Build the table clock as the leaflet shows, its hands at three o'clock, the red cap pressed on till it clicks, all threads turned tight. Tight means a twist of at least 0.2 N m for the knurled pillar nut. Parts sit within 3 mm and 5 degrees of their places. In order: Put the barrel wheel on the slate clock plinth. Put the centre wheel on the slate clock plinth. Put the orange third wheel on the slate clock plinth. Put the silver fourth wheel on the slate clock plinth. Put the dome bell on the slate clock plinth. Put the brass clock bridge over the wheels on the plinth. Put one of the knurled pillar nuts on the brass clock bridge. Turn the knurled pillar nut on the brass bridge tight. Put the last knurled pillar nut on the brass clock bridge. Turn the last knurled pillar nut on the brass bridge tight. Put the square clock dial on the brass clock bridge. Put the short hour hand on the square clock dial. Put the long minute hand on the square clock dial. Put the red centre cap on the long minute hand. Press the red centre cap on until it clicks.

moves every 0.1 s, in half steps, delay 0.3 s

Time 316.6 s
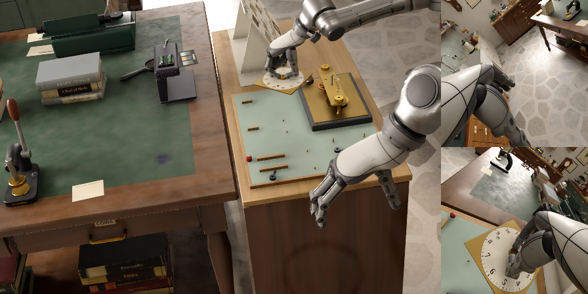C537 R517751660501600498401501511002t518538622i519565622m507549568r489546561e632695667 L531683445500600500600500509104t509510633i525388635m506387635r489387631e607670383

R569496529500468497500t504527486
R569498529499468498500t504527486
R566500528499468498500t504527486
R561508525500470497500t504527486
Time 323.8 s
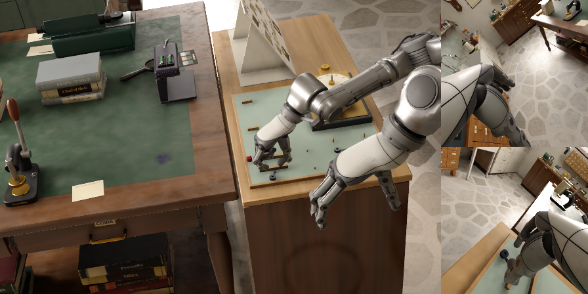C537 R499781594496600499404496474012t516530622i518571623m507547580r489543572e606732638 L531683445500600500600500509104t509510633i525388635m506387635r489387631e607670383

R496528488501508502500
R500524493
R502514499
hold
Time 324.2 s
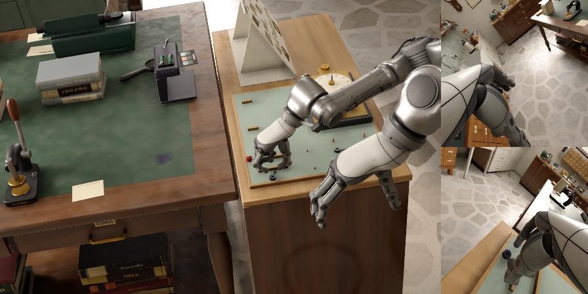C537 R498784592496600499403496477012t516530622i518571623m507547580r489543572e606736635 L531683445500600500600500509104t509510633i525388635m506387635r489387631e607670383

hold
R502504499500502500500
R500508497t500502500i500499500
Rt501505500i501496500
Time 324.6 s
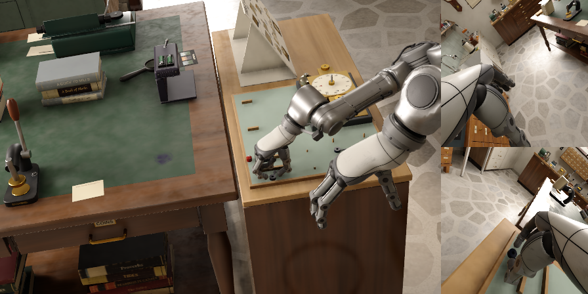C537 R498787592496600499402495478012t516530622i518571623m507547580r489543572e606737634 L531683445500600500600500509104t509510633i525388635m506387635r489387631e607670383

R500502500t501505500
Rt501505500i501496500
Rt501504500i500496500
Rt501504500i500496500
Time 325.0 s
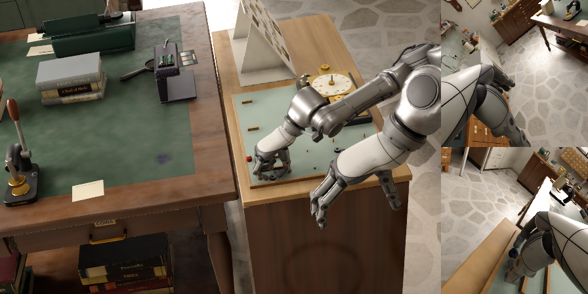C537 R498788592496600499402496479009t517532622i519568623m507547580r489543572e606737633 L531683445500600500600500509104t509510633i525388635m506387635r489387631e606670383

R503502500t501504500i500496500
Rt500500501i500499500
Rt500502499i500497498m500500499r500500499
Rt500505498i501494497m500500497r500500497
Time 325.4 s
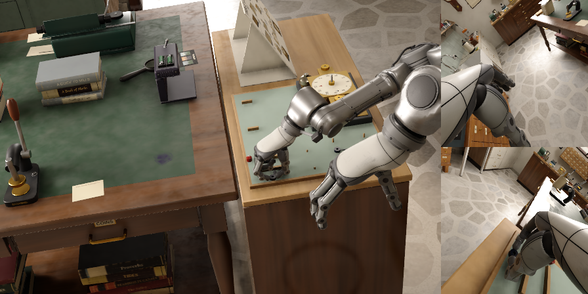C537 R498788591495600499402495479004t517535622i519566624m507547580r489543572e606737633 L531683445500600500600500509104t509510633i525388635m506387635r489387631e606670383

Rt500506498i501493497m500500496
Rt500506499i501494498r500500497
Rt500506499m500500497r500500497
Rt500506499m500500497r500500497
Rt500505499m500500497r500500497
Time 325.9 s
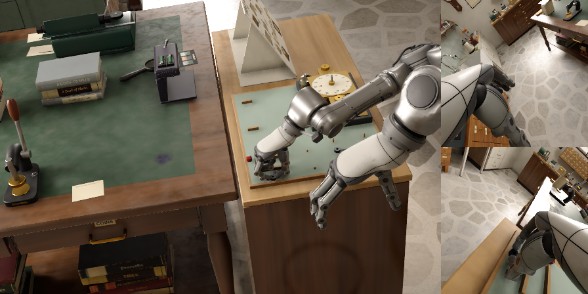C537 R498788592496600499402495479003t517536621i519564623m507547576r489543569e606737633 L531683445500600500600500509104t509510633i525388635m506387635r489387631e606670383

Rt500505499m500500497r500501497
R501498502
R501496502t500505499m500500497r500501497
R503494500t500506498
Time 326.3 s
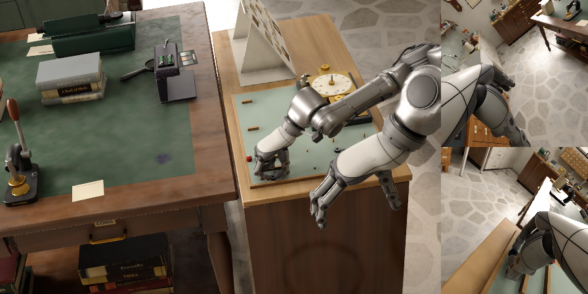C537 R498788592496600499402495479003t517536622i519564623m507547573r489544565e606737633 L531683445500600500600500509104t509510633i525388635m506387635r489387631e606670383

R503490500
R503480500t500506498m500501498r500501499
R502470499
R502478499
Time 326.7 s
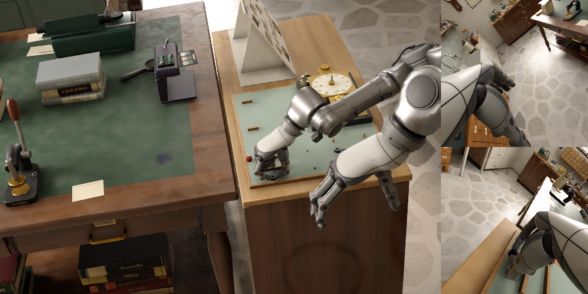C537 R498788592496600499402496479003t517536622i519564623m507547570r489545562e606737633 L531683445500600500600500509104t509510633i525388635m506387635r489387631e606670383

Rt500506498m500501499r500501499
hold
hold
hold
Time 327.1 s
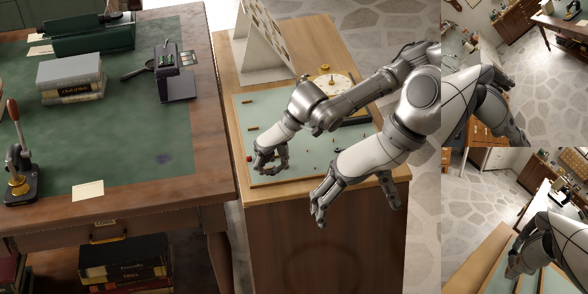C537 R498784592496600499402496479004t517536622i519564623m507548567r489546560e606736634 L531683445500600500600500509104t509510633i525388635m506387635r489387631e607670383

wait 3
R514484519500496500500
R528468541500492500500
R541464562499490498500
R548466574500488497500
R552470581500486497500
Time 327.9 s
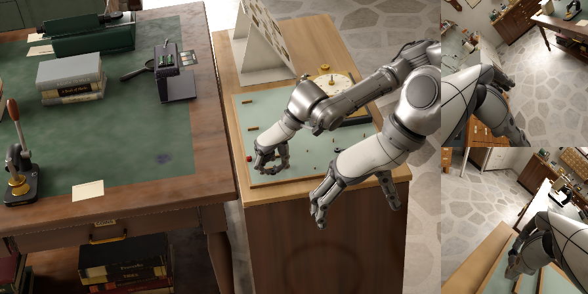C537 R500782595496600499403496477004t517536622i519564623m507548567r489547560e609733639 L531684445500600500600500509104t509510633i525388635m506387635r489387631e606670383

R553472582500486497500t500506499
R555474584500488497500
R553472582500488497500
R553472582500486497500t500506498
